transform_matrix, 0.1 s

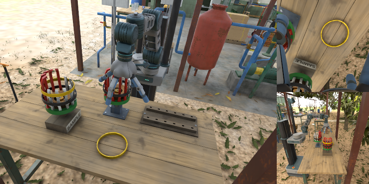R 621 83 277, 3 -1 -100, 97 -23 3, 160, tips 0 -94 157, 124 0 138, 0 94 157, -124 0 138. Base. Camera 1211 314 714, -80 -21 -56, -32 94 10
matrix: 0.229 0.973 0.026 0.621 0.973 -0.229 -0.005 0.083 0.001 0.027 -1.000 0.277; gripper: 0.160; thumb: 0.000 -0.094 0.157; index: 0.124 0.000 0.138; middle: 0.000 0.094 0.157; ring: -0.124 0.000 0.138
base: 0.000 0.000 0.000

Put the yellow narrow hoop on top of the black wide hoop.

matrix: 0.199 0.980 0.026 0.651 0.980 -0.199 -0.005 0.085 0.001 0.027 -1.000 0.221; thumb: 0.000 -0.093 0.158; index: 0.123 0.000 0.139; middle: 0.000 0.093 0.157
